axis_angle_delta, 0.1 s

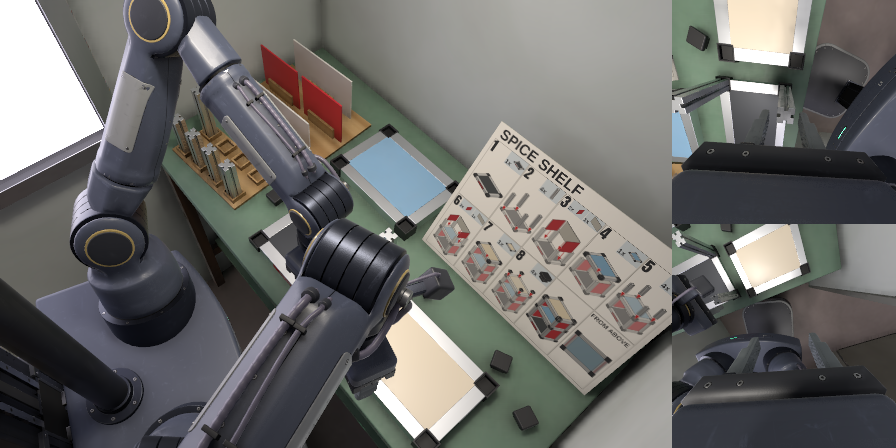R 302 -172 1146, 0 0 -100, 0 -100 0, 70. L 351 28 942, 0 0 -100, -96 -30 0, 42. Base. Camera 211 -342 1746, 22 49 -85, 92 -40 0

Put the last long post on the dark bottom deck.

right position: 0.0 0.0 0.0; rotation: -0.24 -0.96 0.17 0.1
left position: -0.5 3.4 2.1; rotation: 0.01 0.01 1.00 5.5
base: 0.0 0.0 0.0
